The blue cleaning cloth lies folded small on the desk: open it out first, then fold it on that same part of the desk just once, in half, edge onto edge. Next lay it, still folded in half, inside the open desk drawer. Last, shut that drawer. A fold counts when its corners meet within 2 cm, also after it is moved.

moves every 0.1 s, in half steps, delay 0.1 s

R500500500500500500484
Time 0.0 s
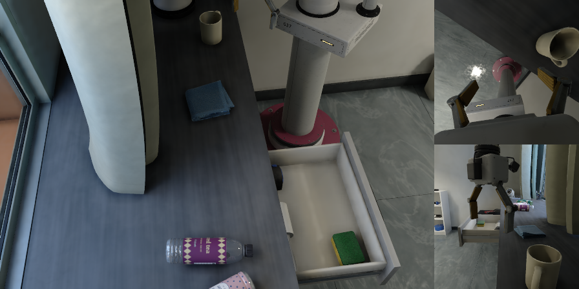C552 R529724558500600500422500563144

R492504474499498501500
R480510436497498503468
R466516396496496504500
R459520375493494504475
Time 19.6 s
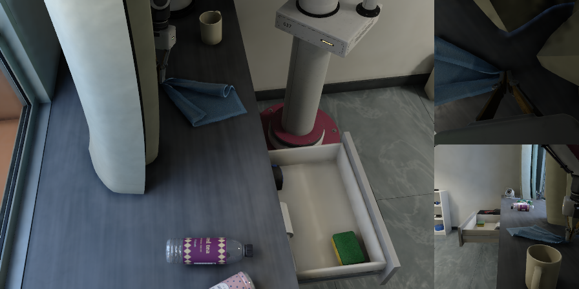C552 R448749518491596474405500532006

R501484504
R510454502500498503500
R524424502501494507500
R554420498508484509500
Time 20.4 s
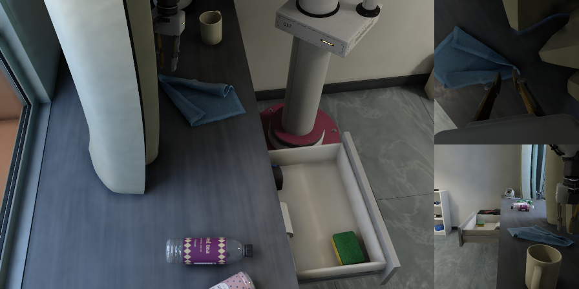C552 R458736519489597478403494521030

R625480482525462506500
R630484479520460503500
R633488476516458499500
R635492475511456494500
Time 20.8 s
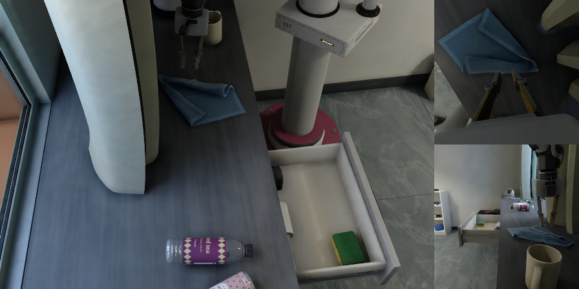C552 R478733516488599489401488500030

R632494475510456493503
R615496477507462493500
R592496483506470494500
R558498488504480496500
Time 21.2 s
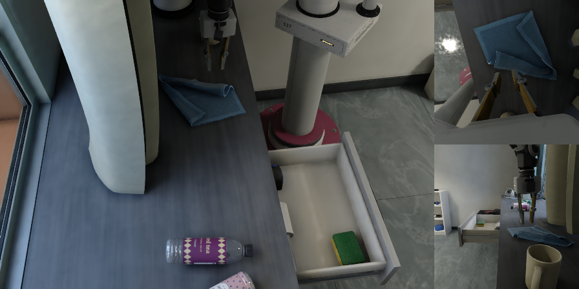C552 R498732512492599493403491476030

hold
hold
hold
hold
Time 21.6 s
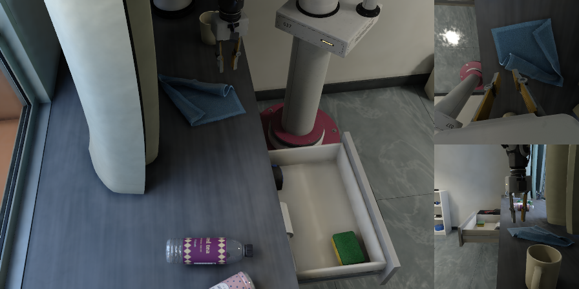C552 R505731511494600494406493468033

hold
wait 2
R499514501500486500497
R499526501503470500496
R497538503504456501500
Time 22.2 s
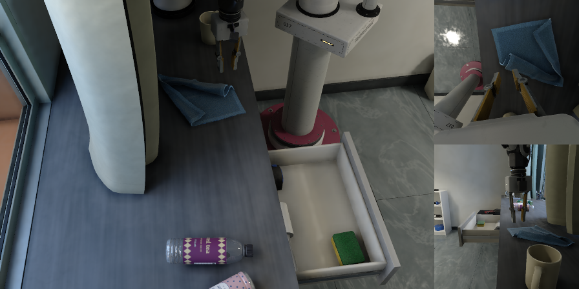C552 R505731511495600494406493467033

R496542501504450501500
R496542501504450501500
R496544501503450500497
R497550503503454500500
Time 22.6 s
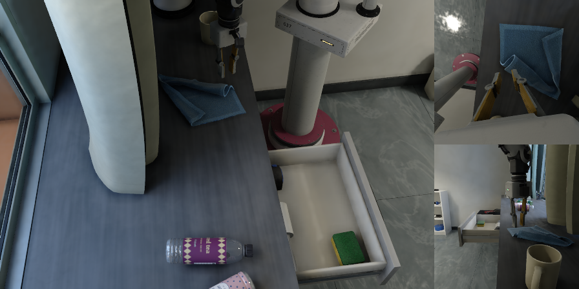C552 R505737511495600495415494448029

R497554503503462500500
R497560503503474500500
R497558500501486501493
R499544499
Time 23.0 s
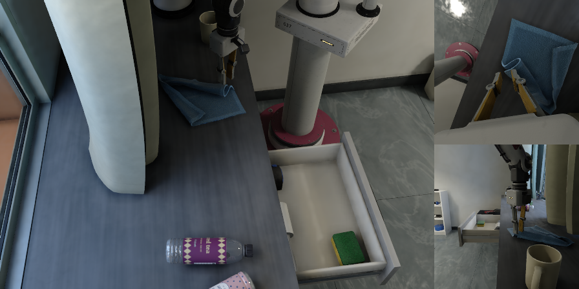C552 R504746511497600496431495428026

R497526497500498500494
R497510497500500500500
R497504497500500500494
R496502496500500500494
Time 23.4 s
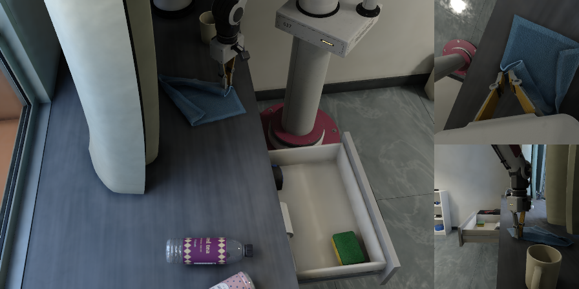C552 R504751511497600496433495426013

R494504494500500500495
R494500494
R496494496
R494470494
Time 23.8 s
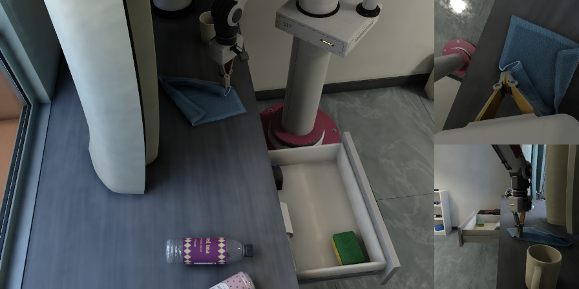C552 R503751510497600496433495426000

R494450491
R494450491
hold
R499486499
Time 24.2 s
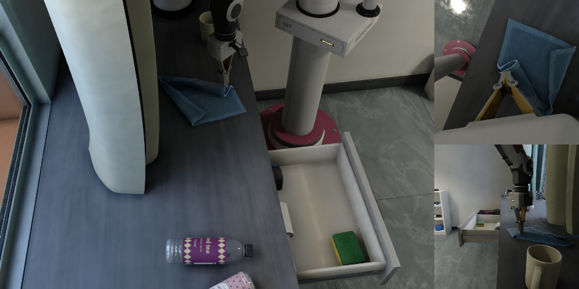C552 R502746509497600496433495426000

hold
hold
hold
R508504511490498510519
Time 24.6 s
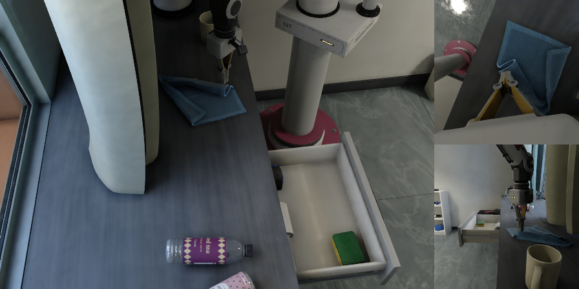C552 R502744509497600496433495426000

R518510521480496517530
R525520529474494522500
R522530526477494520500
R513538516486496514500
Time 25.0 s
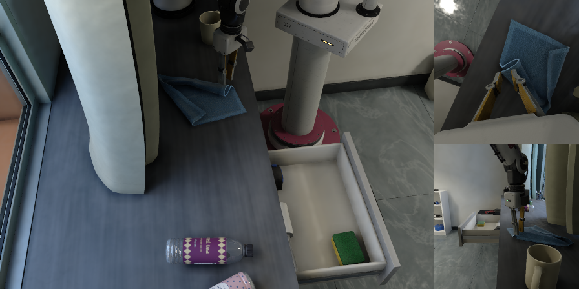C552 R504745511490599489435485426026

R506542506491498508500
R500534500
hold
R500508500
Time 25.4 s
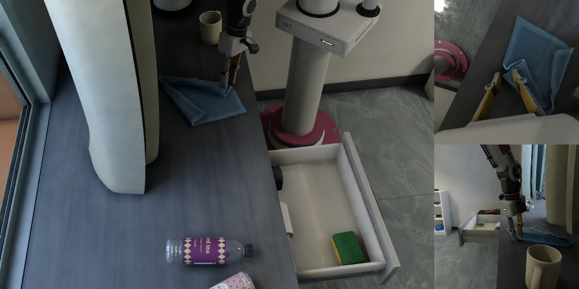C552 R506751513484597482437476426030

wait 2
R497506497501500499492
R496506496501500499482
R493506493
R492506491500500500470
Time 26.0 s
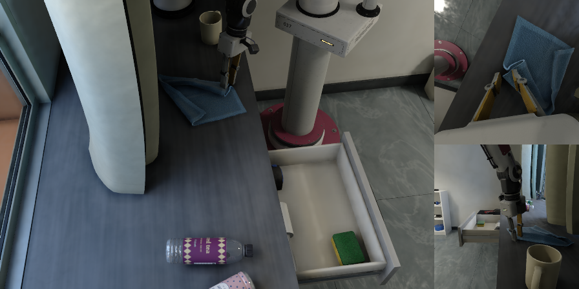C552 R506752513485597482437476426030

R492508489
R494506491
R496504493
R496498496
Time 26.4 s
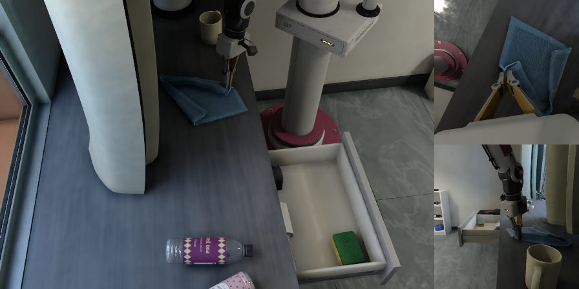C552 R504752512485597482437476426004

R494474494
R492452491
R493452490
R496468493
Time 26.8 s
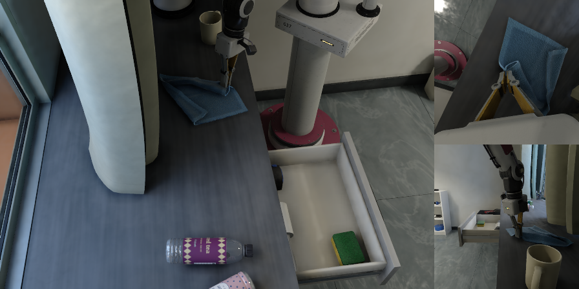C552 R503749511485597482437476426004

hold
R500496500
hold
hold
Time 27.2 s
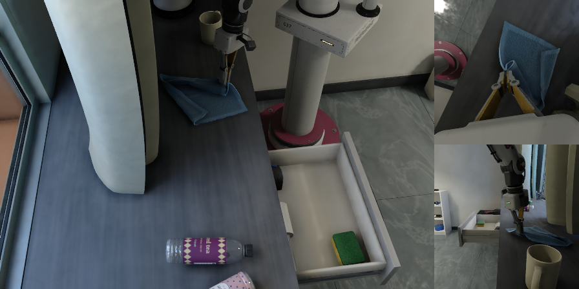C552 R503745510485597482437476426004

R501508501511500492500
R503518503523500480500
R503528503534500472500
R501528504537500469514
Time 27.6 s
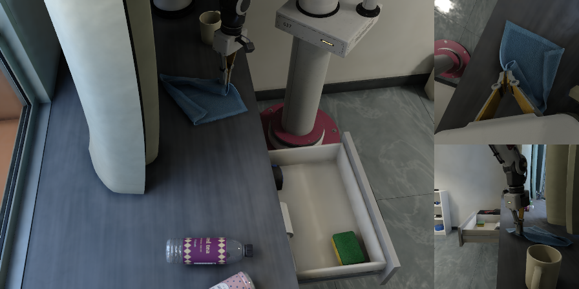C552 R503746510488598486437481425004

R501520504529500478500
R501508504517500486521
R501496501
R500486500501500499521
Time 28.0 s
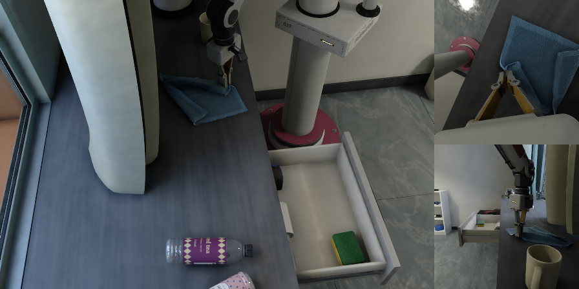C552 R504750511502600503435503424011

R500470497497496503500
R499456496494494506500
R499452496491492506500
R499456496491492506500
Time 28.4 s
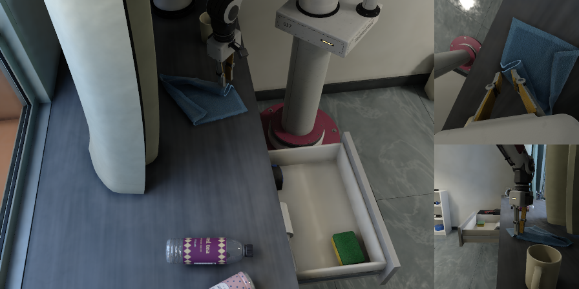C552 R503745510500600501437501422026

R500470497
R500484497497496503503
R500494500499498501503
R500500500500500500503
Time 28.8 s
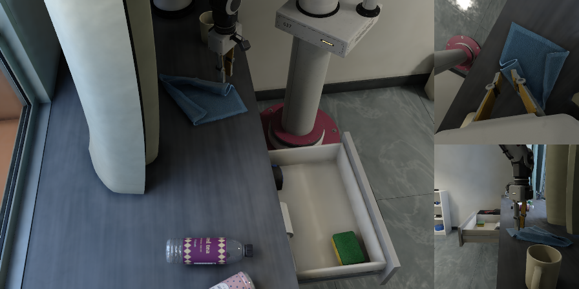C552 R503740510498600498439497421027

R500500500500500500503
R500500500500500500503
hold
hold
hold
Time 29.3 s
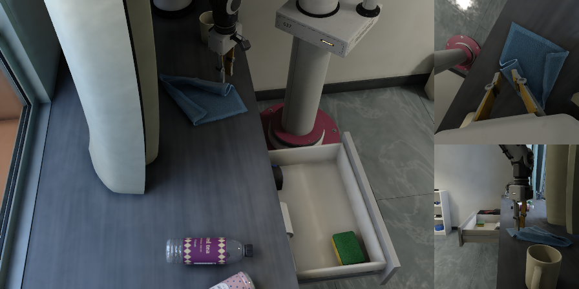C552 R503740510498600498440497420029

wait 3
R499502487501488504496
R496502476503474509493
R496504465506462511500
R493504462507458513500
R493504459508458511491
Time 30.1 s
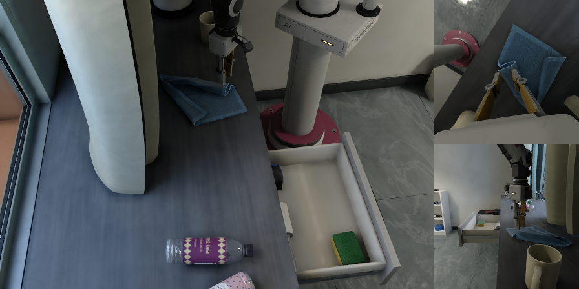C552 R503741507495600499448497415028

R495502460508458514494
R495502460508458514500
R496504462508458514497
R495508463508456511500
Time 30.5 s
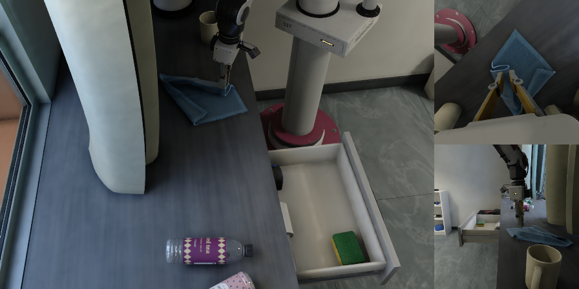C552 R502741502489599501466498406017

R495514469510458510500
R495530472510466507500
R496546476508478503500
R496556484507490499500
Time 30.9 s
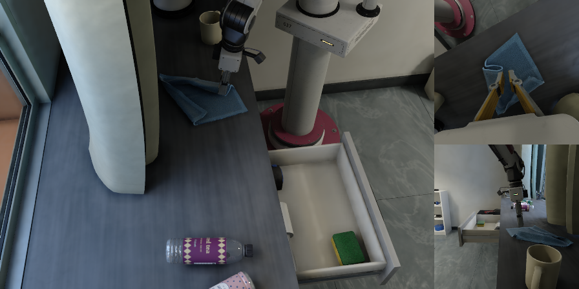C552 R501743496482598503491502400014

R499556493507496496516
R499538504
R501520516501500499534
R500506523499500496500
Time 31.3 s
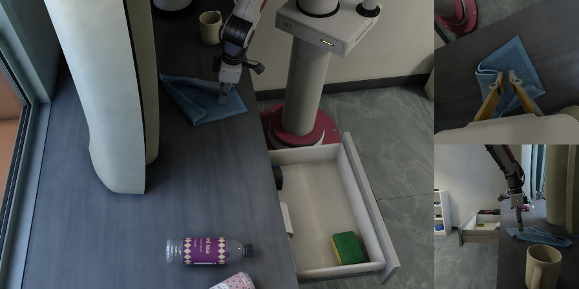C552 R501751494483598507496506400014

R501502527497500491536
R498504530496500484500
R498504530496500482524
R498506533496500484500
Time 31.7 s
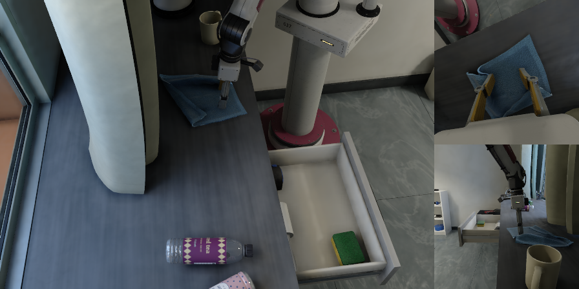C552 R501752497486599505496505400067

R500506531497502489520
R501508530497502491500
R498508527497500491513
R500508523499500493500
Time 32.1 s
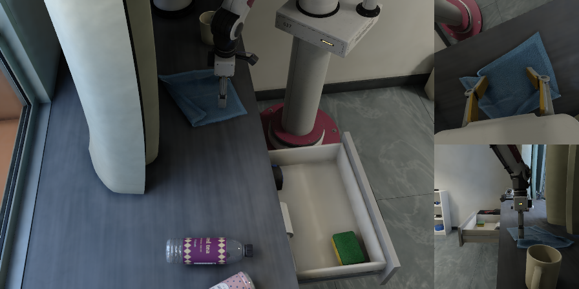C552 R501753502494600503496503400100

R500506520
hold
R500504508
hold
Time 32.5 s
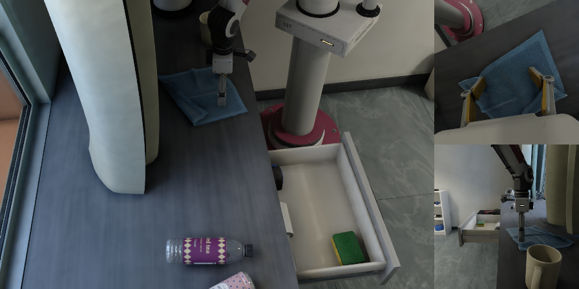C552 R501754505496600503496502400111

hold
hold
R499468496499504501497
R496440490494510503490
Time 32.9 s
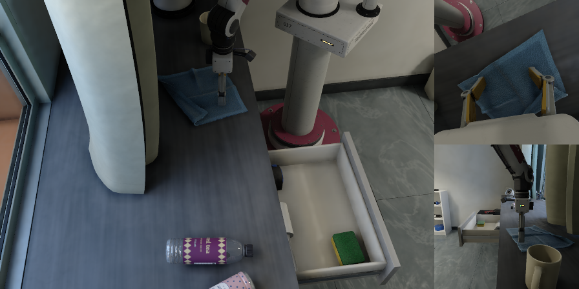C552 R501754506497600502496502400111

R492432483490522501500
R489450480487534498500
R486474477486544497500
R485484473486548497485
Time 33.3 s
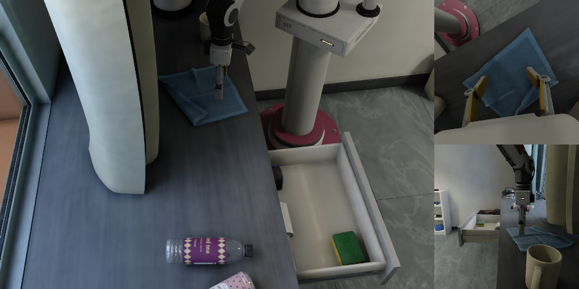C552 R500745504496600499487498401101

R485490470487548496500
R485492467487548493491
R485492467487548493500
R485492467487550493493
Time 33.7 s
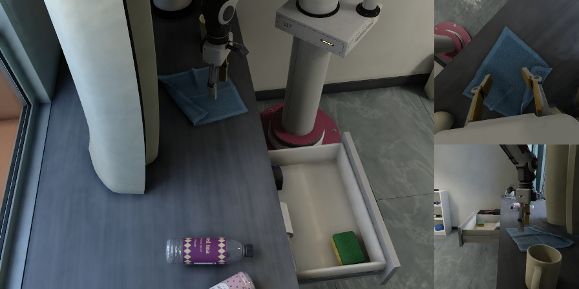C552 R497743499497600492459492409079

R483492469487550493500
R485492470487550493492
R485492470487548493500
R485492467489548491494
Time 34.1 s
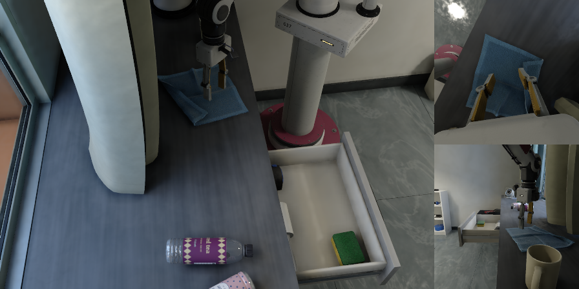C552 R495742495498599487438489422063

R485492467490548490500
R485492467493550490492
R483492469493550490500
R485492467492550491493
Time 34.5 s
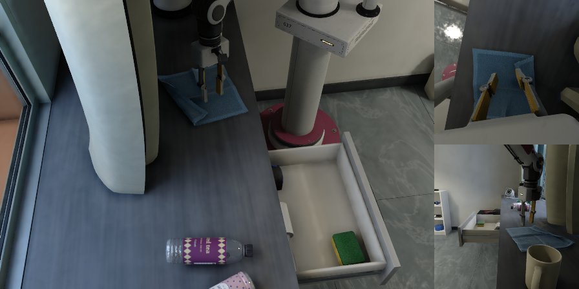C552 R493741490499598482420488441049

R485492467492548491500
R486492469492548491493
R486492469492548491500
R486492469492550491493
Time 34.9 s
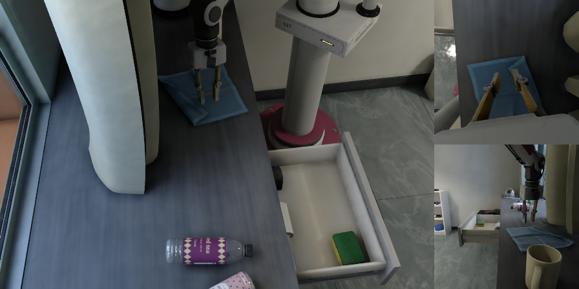C552 R490739485498598478407491465034

R485492467492550491500
R486492469492548494500
R489494477493534496500
R493496487496520499500
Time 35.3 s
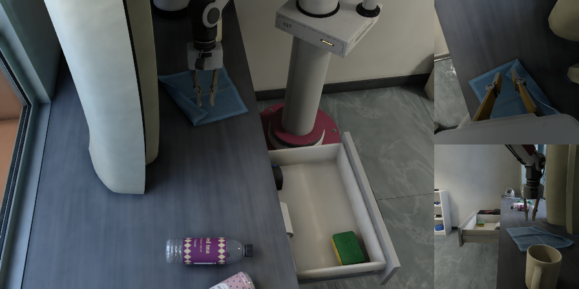C552 R488738479496597474400495495027

hold
hold
hold
hold
R500536508506498497503
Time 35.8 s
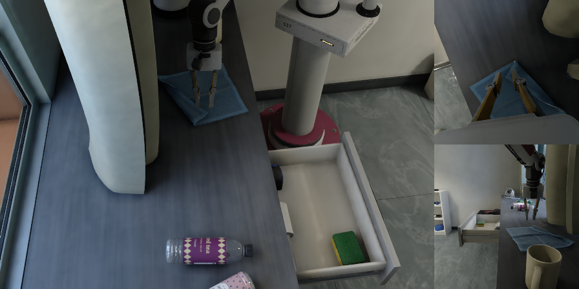C552 R487738478495596473400495501027

R500568514510496496503
R500586514511496494503
R500576508509498494503
R499550504506500497503
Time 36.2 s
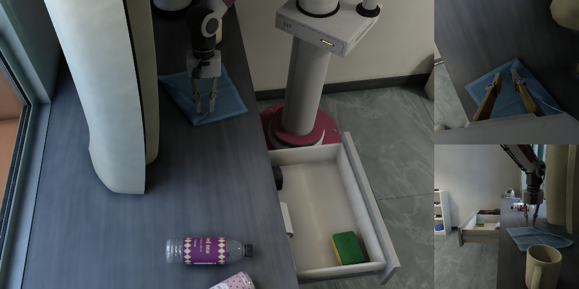C552 R487747480497597478400497499029

hold
R500508500
R500502500500500500497
hold
R500502500
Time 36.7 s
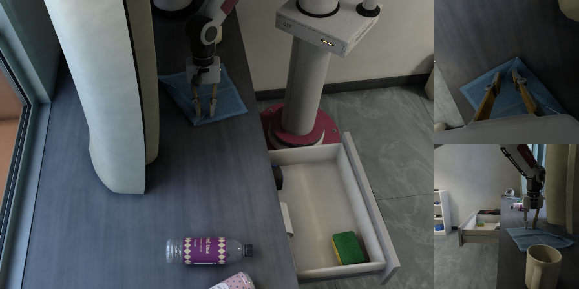C552 R487751480498598479400498499030

R500502500500500500509
hold
hold
hold
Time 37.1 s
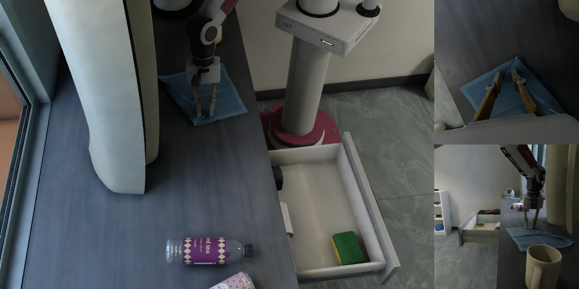C552 R487751480498598479400498499027

hold
R500502500500500500492
R501502501
R500502503500500500490
hold
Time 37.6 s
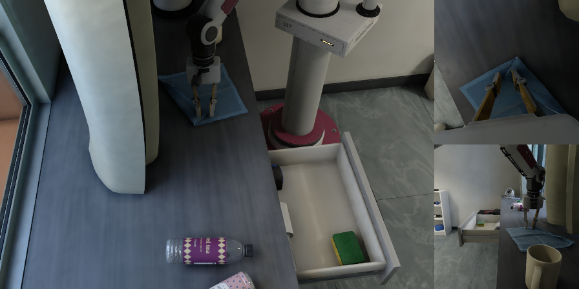C552 R487751480498598479400498499026

R500502500500500497491
R500502500501500499491
R500502500501500499495
R501500501500500500495
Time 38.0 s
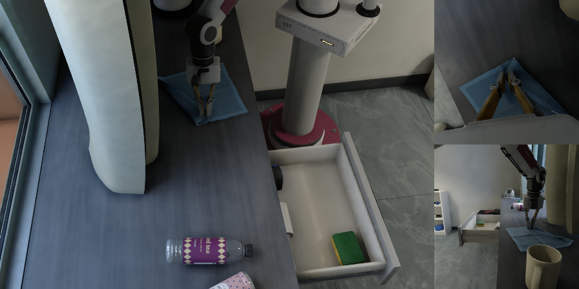C552 R487751481499598479400498499010

R500496500
R496476501496500501500
R492456500496500504500
R490456501496500504490
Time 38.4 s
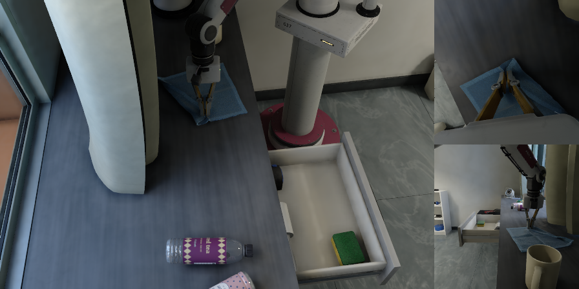C552 R487750481498598479400498499005

R494470500
hold
hold
hold
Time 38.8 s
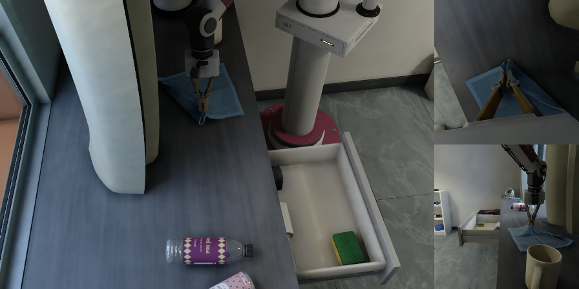C552 R486745481497597477400496499004

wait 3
R501514499501500499500
R506526497503500497500
R507538496
R509536497503500497514
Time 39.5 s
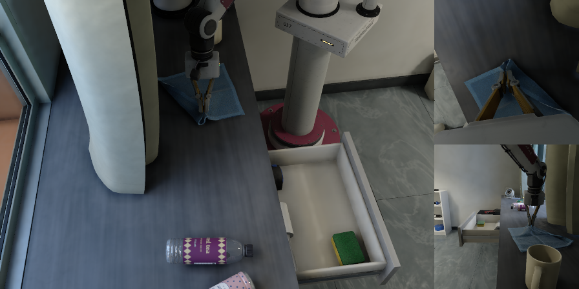C552 R486747481497598478400497499004

R506526500
R503512503501500499526
R501504501
R499500499
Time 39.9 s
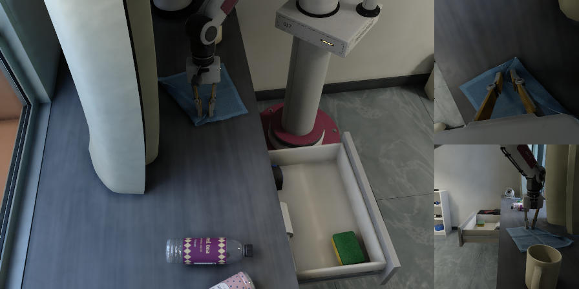C552 R487751480498598479400498499030

R499494499
R499490499
R500490500
hold
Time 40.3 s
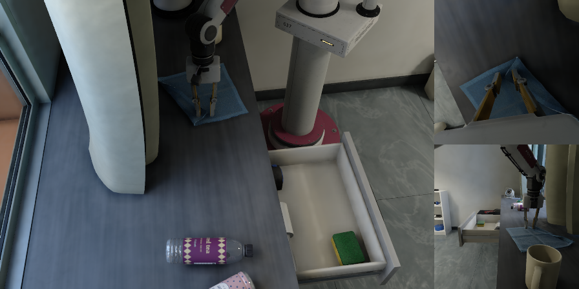C552 R487750480499598479400498499030

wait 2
R500502500
R500504500500500500491
R499506499
R499504499500500500482
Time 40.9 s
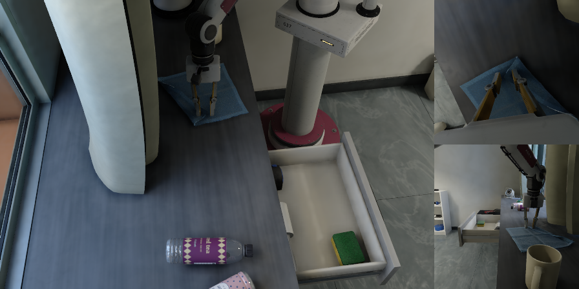C552 R487750480499598479400498499030

R496502499
R497502500500500500479
R494502500
hold
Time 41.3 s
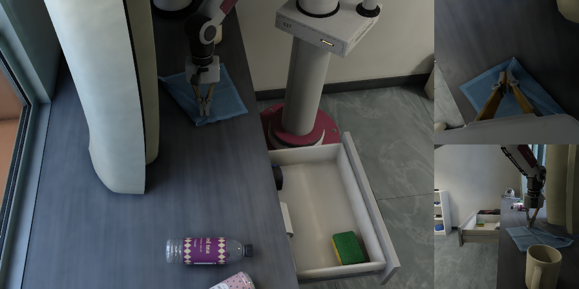C552 R486751480499598479400498499003

R496500501
R497494500
R494476500499500501500
R492460500496500504500
